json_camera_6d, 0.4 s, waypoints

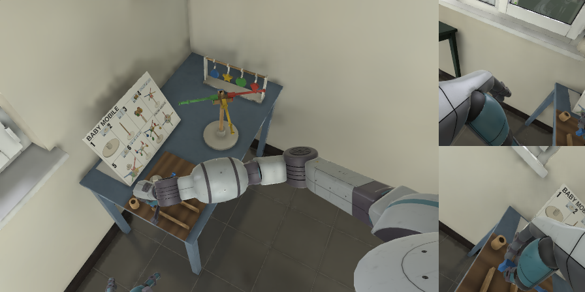R -262 212 1219, 5 44 90, -88 -41 25, 10, tips 22 43 153, 34 74 154, 9 73 154. L -261 413 955, 4 -19 98, 98 -20 -8, 119, tips 21 14 152, 30 -130 154, 6 -130 154. Base. Camera 1251, 2 -55 -84
{"right": {"position": [-0.262, 0.212, 1.219], "rotation": [-0.477, 0.800, -0.364, -0.878, -0.410, 0.249], "gripper": 0.010, "thumb": [0.022, 0.043, 0.153], "index": [0.034, 0.074, 0.154], "middle": [0.009, 0.073, 0.154]}, "left": {"position": [-0.261, 0.413, 0.955], "rotation": [-0.208, -0.963, -0.173, 0.977, -0.197, -0.078], "gripper": 0.119, "thumb": [0.021, 0.014, 0.152], "index": [0.030, -0.130, 0.154], "middle": [0.006, -0.130, 0.154]}, "base": [0.000, 0.000, 0.000]}

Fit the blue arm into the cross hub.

{"right": {"position": [-0.220, 0.124, 1.182], "rotation": [-0.390, 0.833, -0.392, -0.920, -0.333, 0.209], "gripper": 0.001, "thumb": [0.023, 0.061, 0.147], "index": [0.032, 0.064, 0.150], "middle": [0.008, 0.065, 0.150]}, "left": {"position": [-0.260, 0.412, 0.955], "rotation": [-0.208, -0.963, -0.172, 0.977, -0.197, -0.077], "gripper": 0.119, "thumb": [0.021, 0.013, 0.152], "index": [0.030, -0.130, 0.154], "middle": [0.006, -0.130, 0.154]}, "base": [0.000, 0.000, 0.000]}
